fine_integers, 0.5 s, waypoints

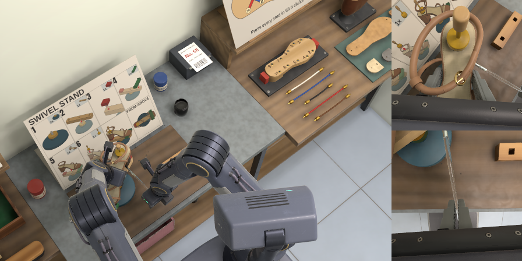R 403 -51 887, 17 1 -99, 7 -100 0, 5. L 546 9 927, 26 -43 -86, -86 -52 0, 51. Base. Camera -161 325 2590, 35 -32 -88, -62 -78 4
40262,-5110,88748,-31203,-1077,-2657,481,54594,871,92725,24481,-13821,6633,5055,0,0,0

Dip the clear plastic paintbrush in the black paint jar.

38750,-4348,88721,-31174,-738,-2634,0,54524,897,92542,24442,-13886,6559,3337,0,-9,-3
